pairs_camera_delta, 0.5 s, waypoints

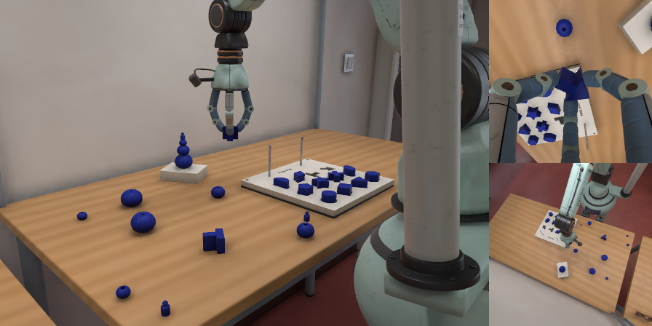R -34 -87 971, -1 96 29, 0 -29 96, 29, tips 0 -22 146, 19 12 146, -20 12 146. Base. Camera 365, 0 -96 -29

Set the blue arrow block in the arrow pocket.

position x=+111 y=-21 z=+56 rotation rx=-0.3 ry=+34.0 rz=+9.8 grip=-15 thumb thumb_x=+0 thumb_y=+8 thumb_z=-3 index index_x=-9 index_y=-6 index_z=-4 middle middle_x=+8 middle_y=-5 middle_z=-3
